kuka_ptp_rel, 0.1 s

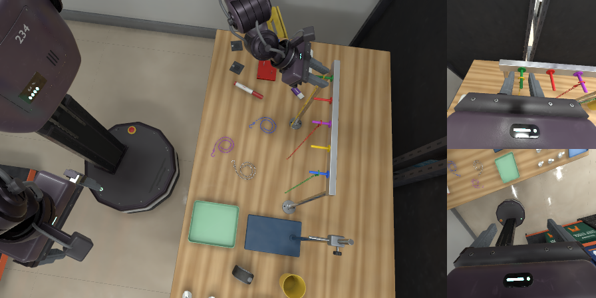R joints -10 141 43 116 -82 55 146, 380 -229 1364, 0 0 -100, 0 -100 0, 110. L joints 109 49 -123 92 -32 -37 135, 721 308 1191, 84 20 -50, 23 -97 0, 30. Torso joints 887. Base. Camera 615 -161 1873, -9 26 -96, 93 37 1

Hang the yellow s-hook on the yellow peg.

L: GRIP(0.0)
